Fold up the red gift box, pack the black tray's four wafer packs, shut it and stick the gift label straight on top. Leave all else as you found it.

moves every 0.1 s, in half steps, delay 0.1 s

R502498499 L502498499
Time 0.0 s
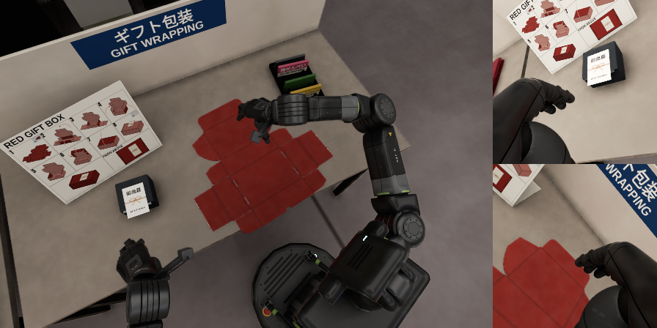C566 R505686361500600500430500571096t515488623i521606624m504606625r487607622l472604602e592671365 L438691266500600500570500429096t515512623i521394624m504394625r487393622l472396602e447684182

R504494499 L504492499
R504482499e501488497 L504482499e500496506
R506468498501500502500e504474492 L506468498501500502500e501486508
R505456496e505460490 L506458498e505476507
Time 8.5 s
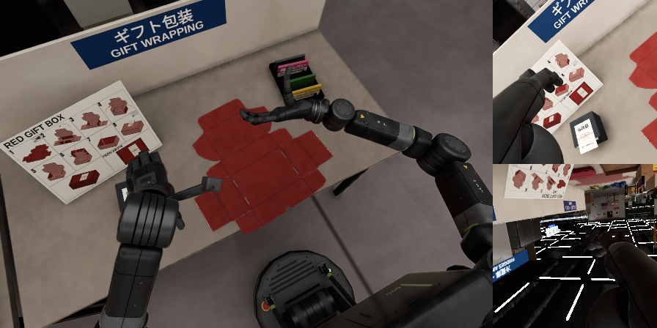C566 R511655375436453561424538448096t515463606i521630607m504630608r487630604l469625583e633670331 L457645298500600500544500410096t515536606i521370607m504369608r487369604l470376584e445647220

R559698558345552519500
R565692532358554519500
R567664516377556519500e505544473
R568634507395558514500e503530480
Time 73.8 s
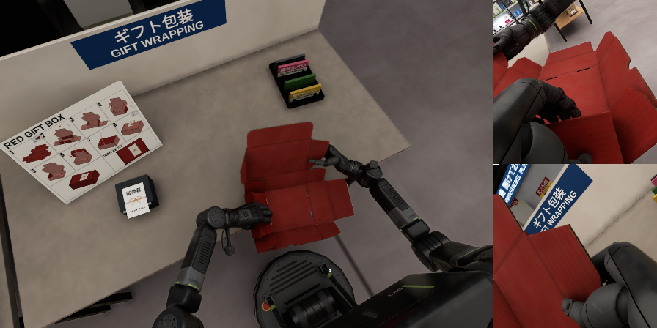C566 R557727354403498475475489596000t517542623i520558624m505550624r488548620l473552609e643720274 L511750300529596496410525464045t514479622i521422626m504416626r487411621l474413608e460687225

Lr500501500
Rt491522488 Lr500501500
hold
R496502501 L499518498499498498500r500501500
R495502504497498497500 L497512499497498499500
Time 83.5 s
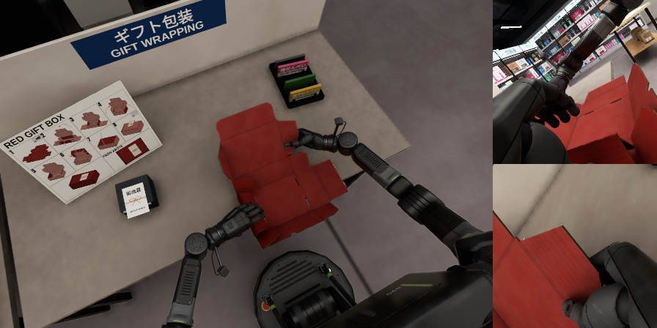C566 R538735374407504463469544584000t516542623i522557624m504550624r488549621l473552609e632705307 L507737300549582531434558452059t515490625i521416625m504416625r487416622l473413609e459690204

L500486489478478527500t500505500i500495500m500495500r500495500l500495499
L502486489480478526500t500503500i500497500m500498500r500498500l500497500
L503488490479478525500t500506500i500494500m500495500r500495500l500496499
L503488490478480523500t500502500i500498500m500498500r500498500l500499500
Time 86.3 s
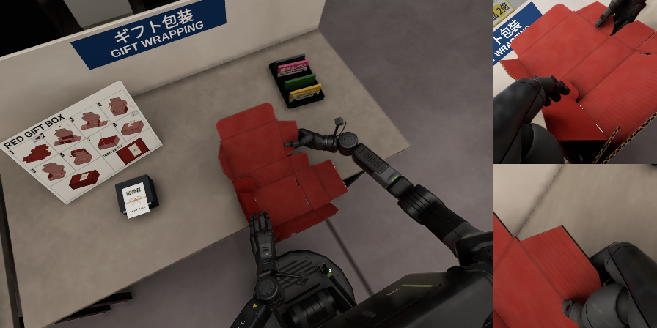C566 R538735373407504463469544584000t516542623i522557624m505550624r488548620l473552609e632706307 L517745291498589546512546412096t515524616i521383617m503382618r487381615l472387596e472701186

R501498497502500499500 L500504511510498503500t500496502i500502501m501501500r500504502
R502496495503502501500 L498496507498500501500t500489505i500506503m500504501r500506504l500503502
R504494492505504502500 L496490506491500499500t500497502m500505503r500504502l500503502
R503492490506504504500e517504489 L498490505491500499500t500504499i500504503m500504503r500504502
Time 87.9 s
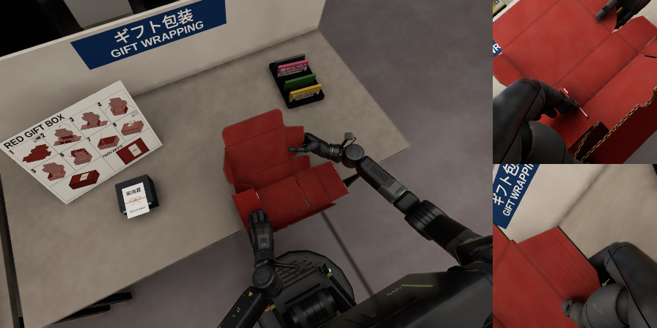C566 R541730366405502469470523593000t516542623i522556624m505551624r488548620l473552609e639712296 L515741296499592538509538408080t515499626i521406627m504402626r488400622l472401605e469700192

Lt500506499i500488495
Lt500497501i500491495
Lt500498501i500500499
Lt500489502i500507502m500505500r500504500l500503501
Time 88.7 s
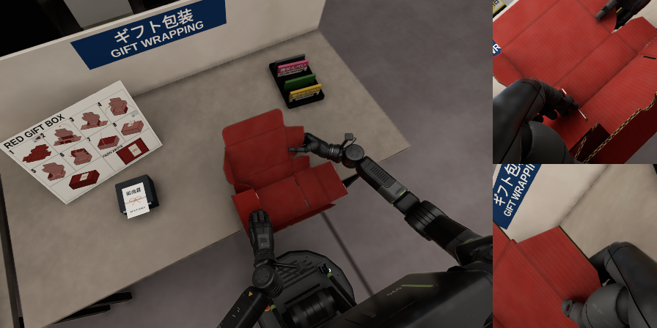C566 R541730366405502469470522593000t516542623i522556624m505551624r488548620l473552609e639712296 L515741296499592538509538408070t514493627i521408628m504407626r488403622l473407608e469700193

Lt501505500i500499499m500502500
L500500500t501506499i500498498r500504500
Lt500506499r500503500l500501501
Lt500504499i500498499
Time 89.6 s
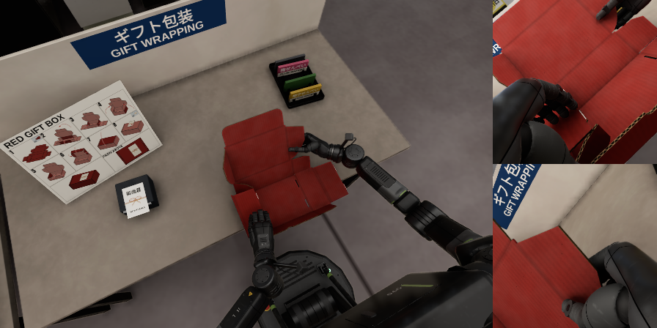C566 R541730366405502469470522593000t516542623i522556624m505550624r488548620l473552609e639712296 L515741296499592538509538408082t515504625i521406626m504409625r488411622l473410609e469700193

R498502501495500498500 L501498497511504490500m500499500
R500504500492502496500 L502496495515506488500t499502500i500497500m500496500r500496500l500496499
R500504500490502497500 L502494495516508486500i500496500m500493500r500491500l500492497
R500506500490502495500 L501492497516510486500t500505499i500492499m500488500r500485500l500489495
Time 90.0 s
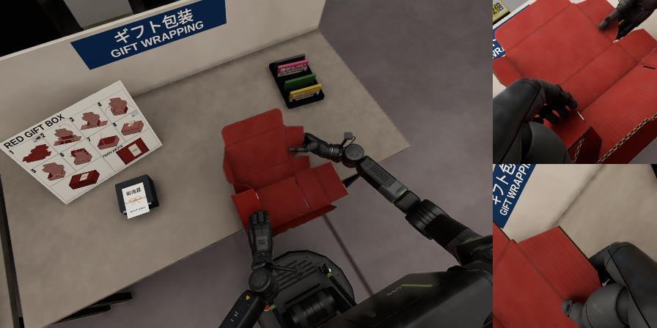C566 R541730366405503469471526592000t516542623i522556624m505551624r488548620l473552609e640711297 L516740296506589545509544411085t515506625i521404626m504407625r488410622l472409609e469699188

R498506501490502495500 L503492501517510488500t501504499m500489500l500492496
R497504499492502496500 L503494501514510491500t501504499i500496499m500491499r500493500l499493497
R499502498495502498500 L503496501510508492500m500498500
Ll500498499
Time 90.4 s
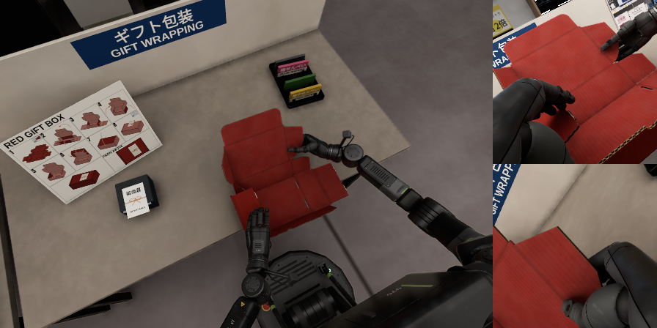C566 R540732367404503471473532591000t516541623i522556624m505551624r488548620l473552609e641710298 L517739296517582554507553416096t515512623i521395625m504394625r488395622l472398604e470698183

R500498500 L502498499t500501500m500501500
Rt497523489m500484490r500499499 Lt500495502i500502501r500505500l500502501
Lt500490503i500505501m500502500
Lt500492502i500503501m500501500
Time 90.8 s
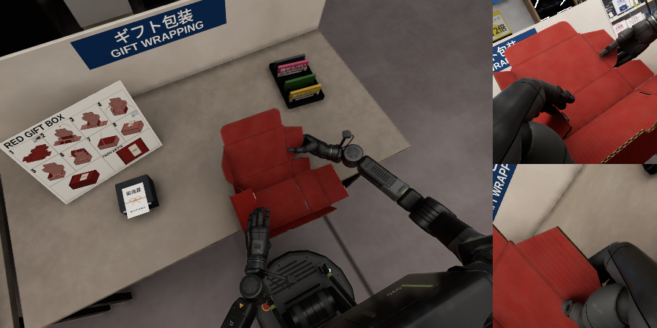C566 R540732367404504471474534591000t516541623i522556624m505551624r488548620l473552609e642710299 L517738296520581555507555417096t515511623i521396625m504394625r487396622l472398604e471699182

Lt500493502i500504501m500504500r500504500l500502501
L501500502t500497501i500502501r500506500l500503502
Lt500499500
Lt501500500
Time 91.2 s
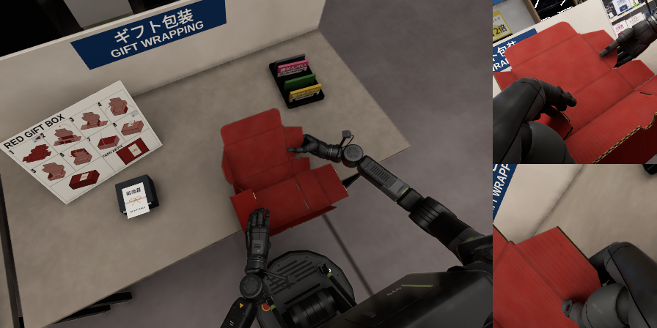C566 R540732367404504471474533591000t516541623i522556624m505551624r488548620l473552609e641710299 L517738296520581555506555417091t514505625i521401626m504398625r488399621l472401605e471699182

L500500500500500500500t501501500i500499500
hold
Lt500501500
L497492499496496501500t500501500i500498499m500499500r500502501l500498499
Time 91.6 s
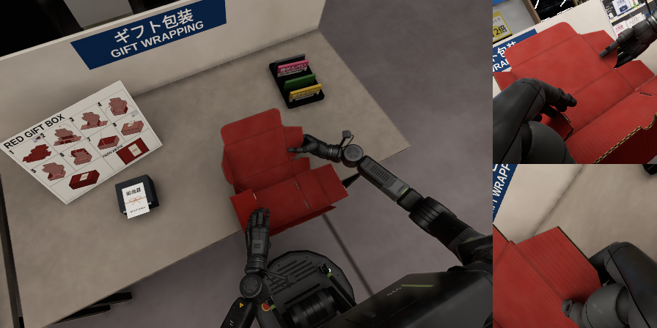C566 R540732367404504471474533591000t516541623i522556624m505551624r488548620l473552609e641710299 L517738296520581556506556417092t515507625i521401626m504399625r488400621l473404606e471699182

L494482494489494504500t500503499i500495498m500496500r500498501l500495497e471476519
L488470491484490508500t500505498i500493497m500495499r500496500l500494497e459466527
L486462490480488509500t500502499i500495498m500499500r500495500l499494497
L478456491476482511500t500506497i500490496m500495498r500492498l498490494
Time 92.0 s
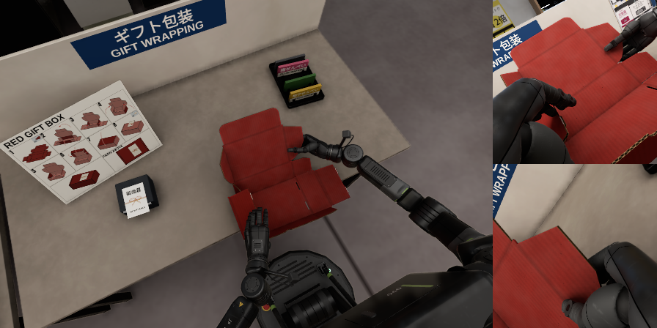C566 R540732367404504471474534590000t516541623i522556624m505550624r488547619l473552609e641710299 L515734295514586550509549413096t515511623i521399626m504394625r488397622l473400605e466695185

L468450494476478509500t500503499i500493498m500502501r500499500l499496498
R499500504498498501500 L458452496476478509500t500503499i500493497m500497499r500497499l500496498
R495500510497496499500 L449456495478478510500t500506497i500492495m500493497r500493497l500494496
R490500514497496497500 L435466489480480509500t500505497
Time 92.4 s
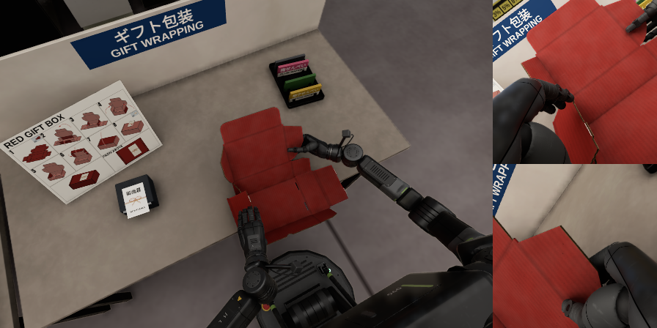C566 R540732367405503470473534590000t516541623i522556624m505550624r488547619l473552609e641710299 L507725293501594535520534408096t515515622i521393623m504393624r487392621l472394601e460690192

R488502515495496498500 L423478487484484508500l500496497
R487502517495494498500 L428484488487486507500
R487500517497494497500 L445488490491490505500i500499500
R491500516497496497500 L470492494
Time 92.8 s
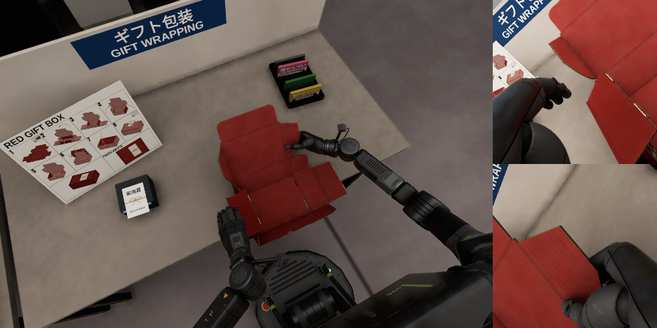C566 R537733371406504466470538588000t516541623i522556624m505550624r488547619l473552609e637708303 L492721290493597524529525408096t515519619i521387620m504386621r487386618l472389598e455682192

R492500513495496498500 L489496498498498501500
R495500510
hold
hold
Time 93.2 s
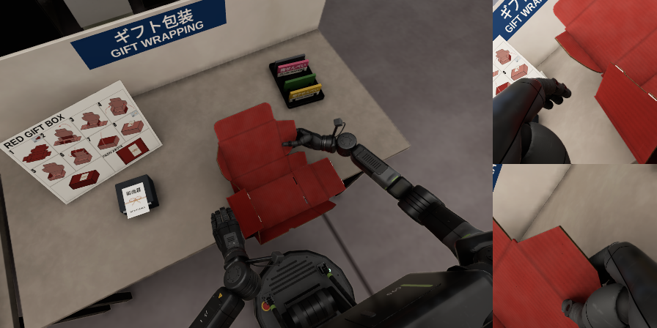C566 R536733373407504464469541586000t516541623i522556624m505550624r488547619l473552609e632706306 L489720289492597522530523408096t515519619i521387620m504386621r487386618l472389597e454680191

R502496499
hold
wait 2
R502500499
hold
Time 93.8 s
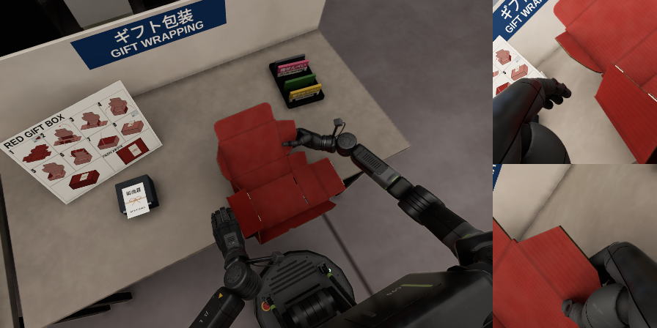C566 R536733373407504464469540586000t516541623i522556624m505550624r488547619l473552609e632706306 L489720289492597522530524408096t515519619i521387620m504386621r487386618l472389597e454680191

hold
R502498499 L510508499503492501500t500501499i500499499m500499499r500499499l500499499
L519518500503482503500t500503499i500497498m500497498r500497498l500497498e518540519
L530534502506470504500t499505497i500496497m500496497r500496497l500496496
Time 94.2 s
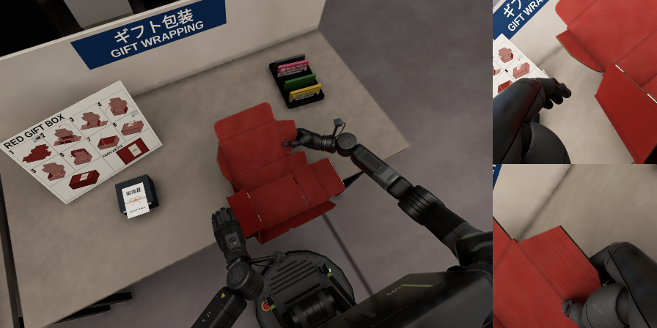C566 R536733373407504464469540586000t516541623i522556624m505550624r488547619l473552609e632706306 L490721289491597523534525409096t515520618i521386619m504385621r487385617l472388597e455681191

L537544504508460506500t499503498i500497498l500497498
L546554503509452507500t501505497i500495497m500495497r500495496l499496496
L547556502509450507500t500504497
L546560503509456507500t501503498
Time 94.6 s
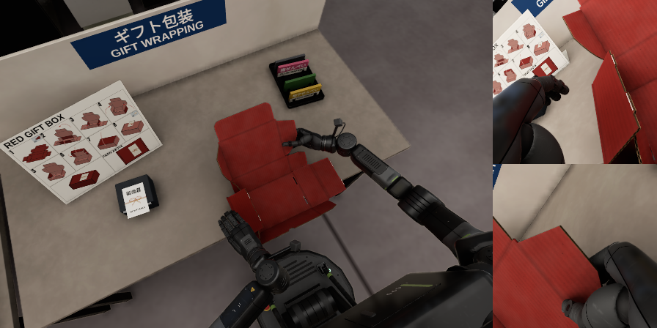C566 R536733373407504464469540586000t516541623i522556624m505550624r488547619l473552609e632706306 L498731290480595524558531425096t515526616i521381616m504380617r487380613l472384593e467700199

L536558504506468506500t500501499
L518552504503482503500e541528515
L506542504t500497502i500504502m500504502r500503502
R499496498503500501500 L499522504i500503501m500502500r500504503l501503503
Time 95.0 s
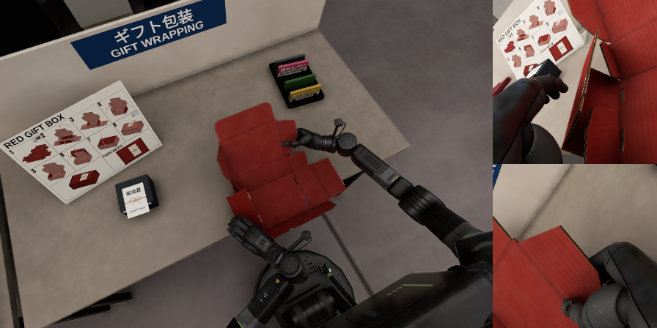C566 R536733373407504464469540586000t516541623i522556624m505550624r488547619l473552609e633706306 L503743291472593523571536440096t515527614i521379615m504379616r487378612l471382591e483713204

R501496496 L499502504497500499500t500490505i500506503m500504501r500506504l501505505
R502496493505500502500 L499492504497500497500t500501499i500503502m500504503r500503502l500501502
R504496492505500502500 L501490504i500502502r500505503l500504503
R503494490506500504500 L501492504499500498500i500502502m500504503l500505504
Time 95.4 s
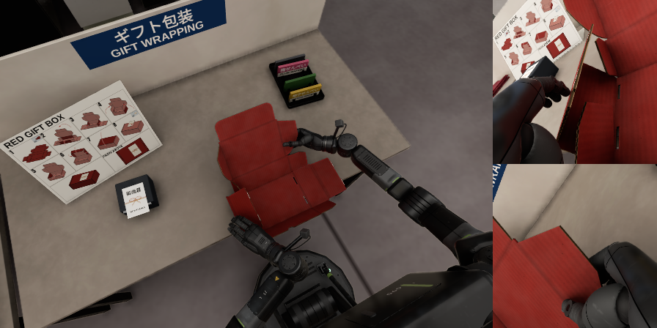C566 R536733373407504464469538587000t516541623i522556624m505550624r488547619l473552609e633706306 L503744292473594522572534439096t515523616i521385618m504384619r487384616l472386595e484713205

R505492490508500504500 L501492504499500496500i500503502m500505503r500504503l500505504
R504492488510500505500 L501492504497500497500i500504503m500505503r500504503l499503502
R503492486510500505500 L501492504i501504503m500505503r500504503l500504502
R503490484511500507500 L499492504499500498500i501505503m500504502r500504502l500503502
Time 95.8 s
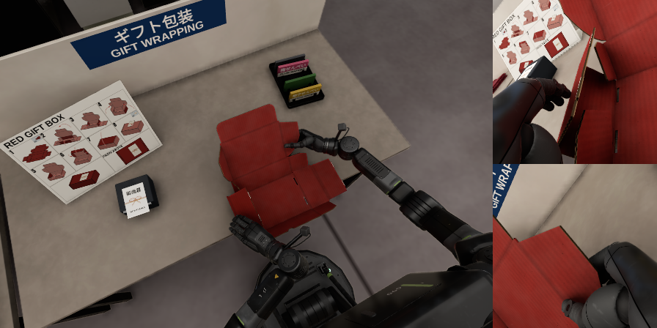C566 R538731370406503465468531590000t516541623i522556624m505550624r488547619l473552609e634709302 L504743293475595520572532439096t515526615i521388621m504390623r487390620l472394601e484713207

R503490486513500506500 L499492504499500498500t500493503i500506502m500502500r500505501l500503502
R505492485513500506500 L499494504t501480508i500512503m500505500
R505492483513500506500 L501494504t502468509i500518504m500509501
R505494483513500506500 L501496504t502469507i500517504
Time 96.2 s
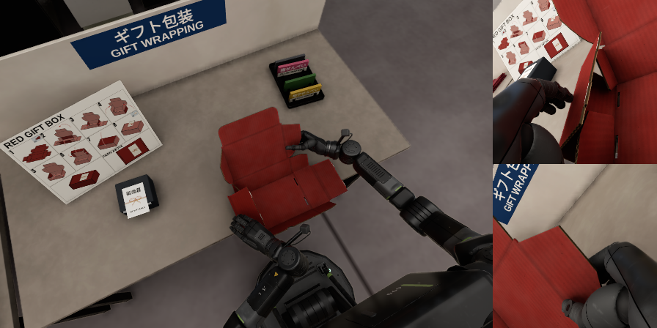C566 R539730368406502466467522592000t516542623i522556624m505550624r488547619l473552609e635711299 L504741294475595520573532439096t515514620i521395624m504395624r488395621l472397603e484713208

R505494483513500506500 L499498504t501475504i500518505m500512502r500502500l500501501
R505492485511500507500 L499500504497500499500t500474501i500521503m500512501r500508500l500505503
R505494485511500507500 L499500504t500475501i500523500m500516499r500509500l500506503
R505494485513500506500 L499500503t500487501i499517500m500508499l500506503
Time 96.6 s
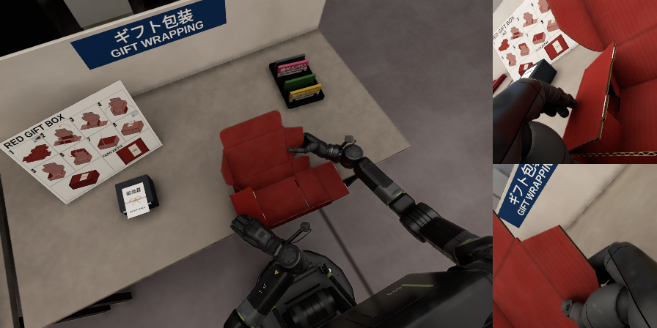C566 R540729365406501466466511593000t516541623i522557624m505550624r488547619l473552609e635714294 L504740296476595520573531439065t514489626i522406627m504413626r488402621l472401605e485713209

R505494485513500506500 L499500503t501510498i499495499m500498499l500501500
R504496488513500506500 L498500505t502506498i499494500m500496500r500506500l500504502
R504496488513500506500 L498500507t502497499i500499500m500499500l500505502
R503498486510498505500 L500498506500502500500t503482499i500508501m500505500
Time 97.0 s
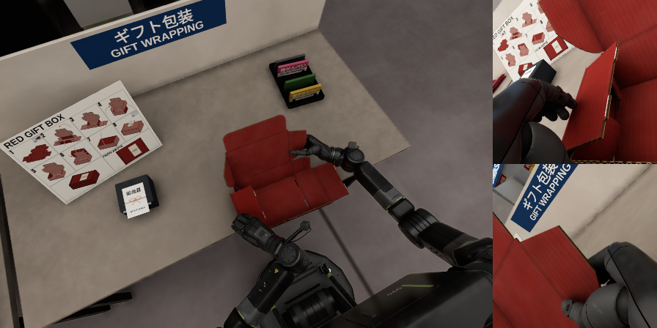C566 R541728362406501466466502594000t516541623i522557624m505550624r488547619l473552609e634716291 L504740296476595519573531439073t513495625i520403626m504412625r488407621l472405607e485713210

R504498488508498506500 L502496506503504501500t503474499i500512502m500507500
R502498489508500504500 L502496506503506501500t502486500i500508502m500505500
R501498491505500502500 L503498508503508501500t503485497i500512499m500508499r500505500l500504501
R500500494505500502500 L503500508501508502500t504485497i500513499m500509499r500508500l500508501
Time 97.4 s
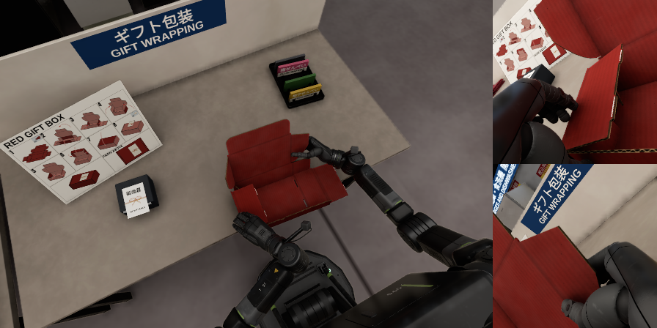C566 R543727360406500466466495594000t516541623i522557624m505550624r488547619l473552609e633717288 L504739297475594522570533437058t511485625i521407627m504416625r488410621l472409608e484713210

R498500494 L502500506501506502500t505487498i500510499m500507500
R499500496 L501500504t505491499i500506500r500506500l500505500
Lt504495499i500503499m500504500
Lt504497500i500501500
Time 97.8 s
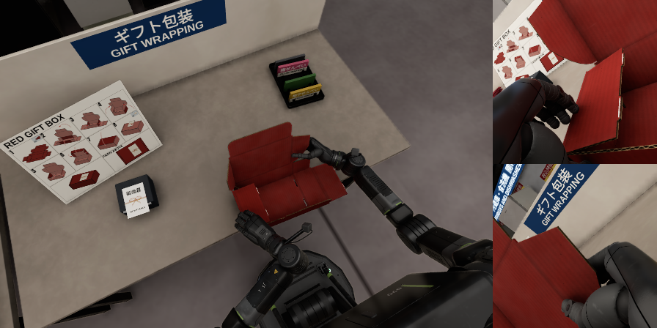C566 R543727359406499466466492594000t516541623i522556624m505550624r488547619l473552609e633718287 L505739298474594523567535435055t511486625i521412626m504419625r488419621l473417609e483713210

Lt504499500i500499500m500502500
Lt504499500i500498500
Lt503500500
hold
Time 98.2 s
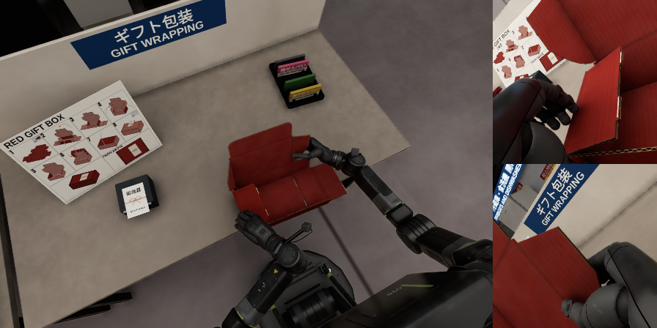C566 R543728360406499466466493594000t516541623i522556624m505550624r488547619l473552609e633718287 L504739298474594523567535435058t513489624i521412626m503421625r488420621l473418609e483713210

Lt502500500m501500500
Li500498500
Lt502500500
hold
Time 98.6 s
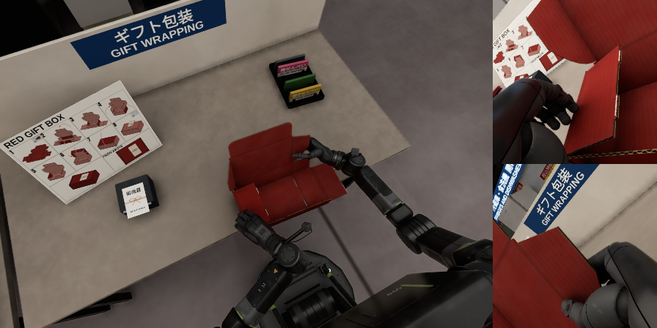C566 R543728360406499466466493594000t516541623i522556624m505550624r488547619l473552609e633718287 L504739298474594523567534435059t512490624i521410626m504421625r488420621l473418609e483713210

Lt503500500
hold
hold
R498498494500502500500e510500499
R502498489500504500500e514504486
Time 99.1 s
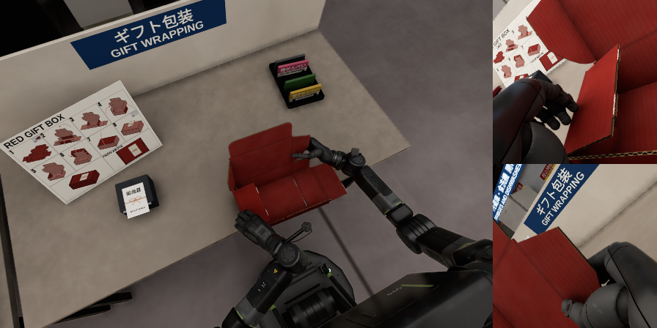C566 R543728360406499466466493594000t516541623i522556624m505550624r488547619l473552609e633718287 L504739298474594523567534435061t513491624i521410626m504421625r488420621l473418609e483713210

R505500483500508500500e514508474 L503500501501504497500
R505498479500510500500e511510466 L503500501502510499500
R504498482503508501500 L504500501500518500500
R501500485504504501500 L507502502500526500500
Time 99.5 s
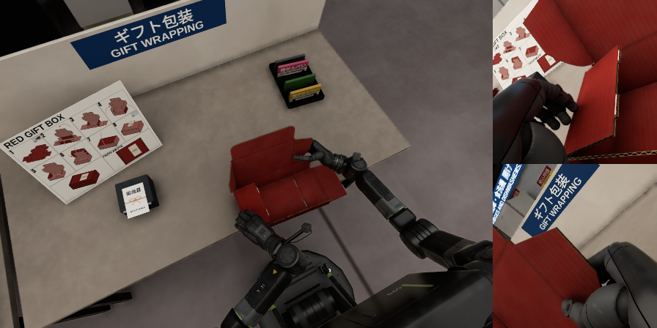C566 R544727357404499472472491596000t516541623i522556624m505551624r488548620l473552609e636719281 L505739299476594525564535432061t513491624i521409626m504421625r488420621l473418609e481711208

R500502487505500502500 L508502504498528501500e464476489
R499502490505498502500 L508504506496528499500
R499504490505500502500 L512504509492530501500
R499504490505500502500 L514506510488530502500
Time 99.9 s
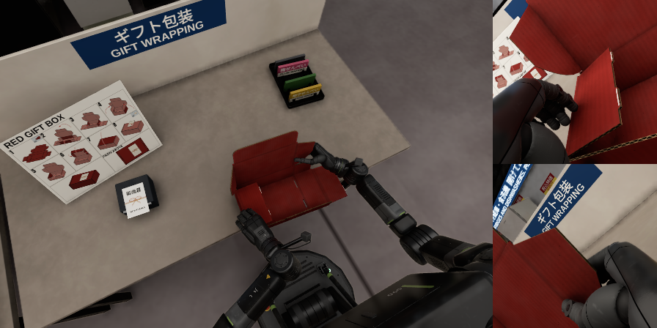C566 R545727355404499473473487595000t516542623i522556624m505551624r488548620l473552609e635720279 L505739299479594527552534422061t515491624i520409626m502422624r488420621l473418609e476707207

L517508511485528501500t500502500m502491501r500492500l500495500
R494506494500498500500 L519510510483528500500l500492500
L519510512480528499500
Rt496522489i499494498r501497499 L519512512478528499500t500502500i501505500m502491503
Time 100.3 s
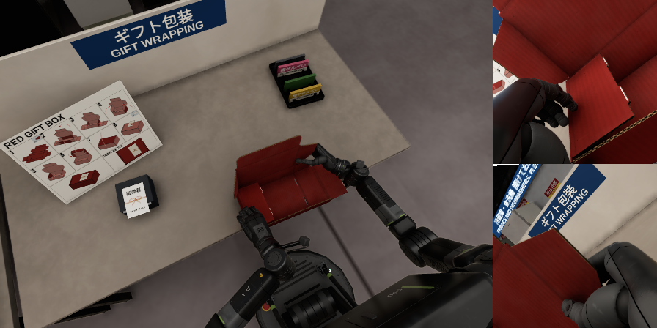C566 R546727354404498473474483595000t516542623i522556624m505551624r488549620l473552609e634720278 L506739299480595522536528411063t515492624i520408626m501421623r487414621l472412609e471703208

L521514512480526499500i501506500m503490503
L520516510i502507500m504487503
R499502504500500500500 L499500504500498500500i502508500m505485503
Li503509500m506483503
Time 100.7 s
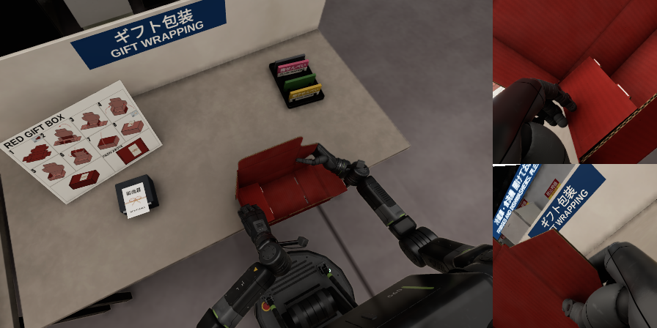C566 R546727355404498474474483595000t516542623i521556624m505552624r488550621l473552609e634720278 L506739300480597516525520405064t515494624i519408625m500422623r486413621l473410609e468701211

L502502506i501508500m506484502
R499502498 Lm503498500
Li501503501m499506500
Rt496522490i499493498r501496498 L501506497497502499500t500498500m498508499
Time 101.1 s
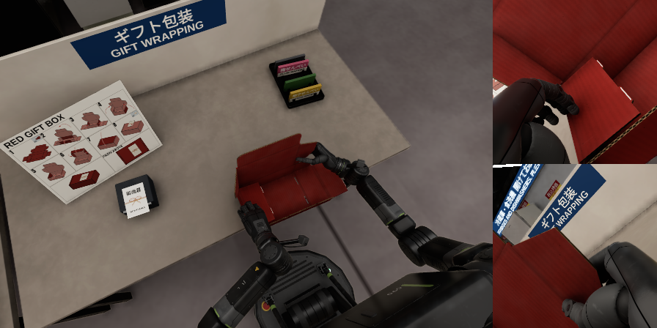C566 R547727355403498474475482595000t516542623i521556624m505551624r488549620l473552609e634720278 L506738301479596517527522406070t515495624i521415625m506406626r488412621l473410609e469701211

R494504494497498499500 L510512499492510496500i501502501
R487508488495496498500 L522522501483520493500m499502500
R486510486495496498500 L519524500483516493500i502502500
R485510488 L509524497488508496500
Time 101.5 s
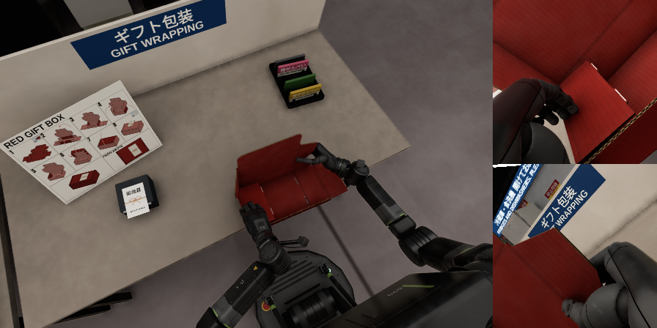C566 R547727355404498474474483595000t516542623i521556624m505552624r488549620l473552609e634720278 L508738301482597515521519404067t515494624i520413625m504412625r488412621l473410609e468700212

hold
Li502504501
Li502504501m502502501
Lm502503501
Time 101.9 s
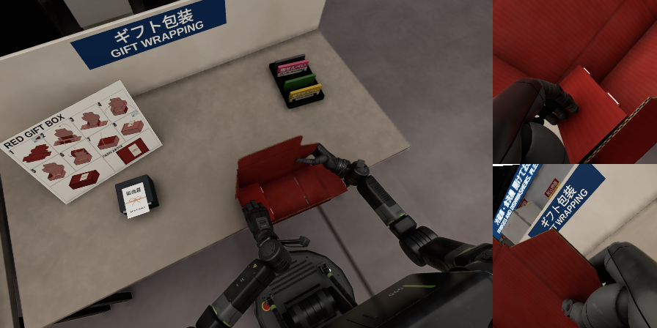C566 R547727355404498473474484595000t516542623i521556624m505552624r488549621l473552609e634720278 L510739302483597515518518403067t515494624i521412625m503411625r488412621l473410609e468700212

R486510490 L500522494490502497500
R489508493500496500500 L499516496491504493500m502504501
R492508496503496501500 L499508496492508488500i502505500
R495508498504496501500 L499500496493512486500
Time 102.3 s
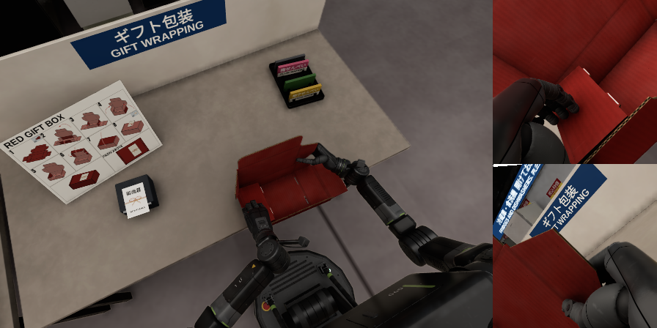C566 R547727355404497472473482595000t516542623i521556624m505552624r489549620l473552609e634720278 L510739302486598515517517403067t515494624i522413626m504411625r488412621l473410609e467699212

R497506499 L499496496493516486500t500504500i500500501m502501501r500496500l500497499
R497506499502498499500 L495496493492526488500i499495500m501500501
L490496489489536493500i498494500
L486498486489546493500
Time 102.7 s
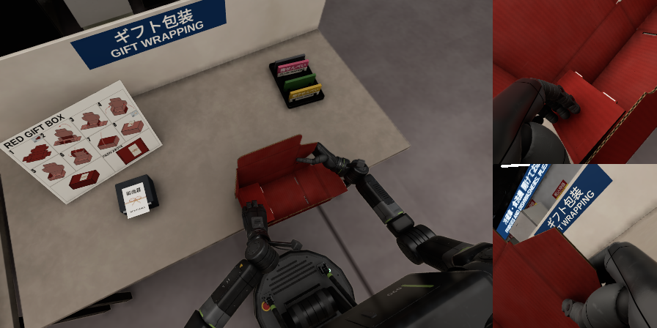C566 R547727355404497471472479594000t516542623i521556625m505551624r489548620l473552609e633720279 L509737300497599511499511401071t515497624i522411626m505410626r488409621l473407608e460692209

L486498486489554493500m500500501
L486500490494558494500m500501500
L483504495498558494500m500501500
L482506498502558495500
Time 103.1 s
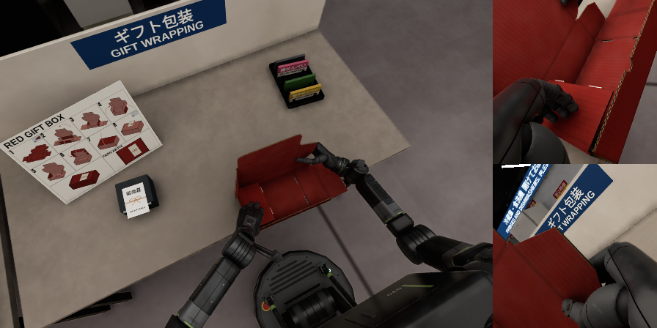C566 R547727355404497471472479594000t516542623i521556625m505551624r489548620l473552609e633720279 L507737298503600507465507407073t515497624i521410626m505409626r488408621l473407608e454682208

L483506500504556494500t500496500i500501499m500503499r500504500l500503501
L486508503509550490500i500502499m500504499
Rt496521490i500493497r500496497 L490512508514544485500t500498500i500499500m500500499
L492512507515540482500t500491500i500504500m500502500e513530502
